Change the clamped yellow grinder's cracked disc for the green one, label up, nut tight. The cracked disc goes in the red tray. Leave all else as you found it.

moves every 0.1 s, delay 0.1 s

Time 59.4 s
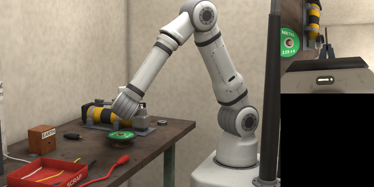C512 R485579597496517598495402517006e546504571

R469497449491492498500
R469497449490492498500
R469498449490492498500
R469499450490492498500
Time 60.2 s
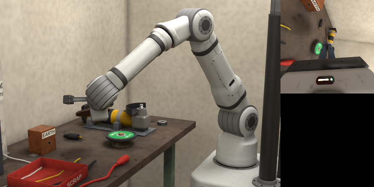C512 R461577556477545586482411542006e540513557

R468502451489491497500
R468502452489491498500
R468502452488491498500
R468503453488491498500
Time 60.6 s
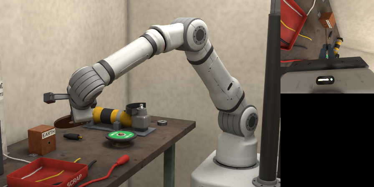C512 R448578535469559574472420553006e534520549

R469505455489491498500
R471507458490492498500
R480512471493495499500
R490518486497497500500
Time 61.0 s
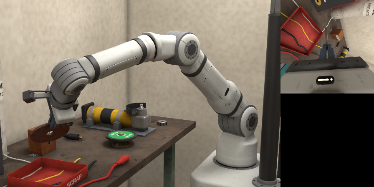C512 R437580517464571560463430561006e527531543

R497515497
hold
hold
hold
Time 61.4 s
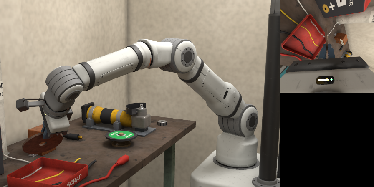C512 R436585515463572559462430561006e527532542

R500509500
R501518500
R501527500
R502529500
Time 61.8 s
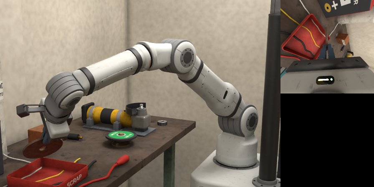C512 R436591515463572559462430561006e526533541

R501526500
R501518500
R501508501
R500502501500500500520
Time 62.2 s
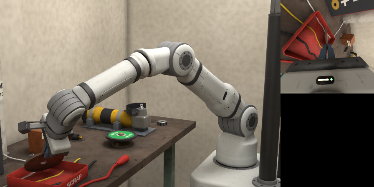C512 R436600515463572559462430561006e526534541

hold
hold
hold
R501501499
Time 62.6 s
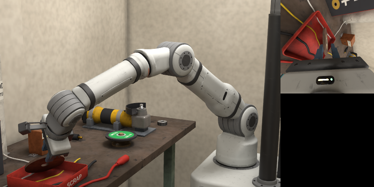C512 R436599516463572559462430561026e525534541

R503507495
R506515491
R507521488
R507524488
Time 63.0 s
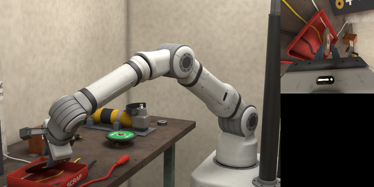C512 R438605512463572559462430561026e526536538

R507523489
R507519489
R507507489
R506497490
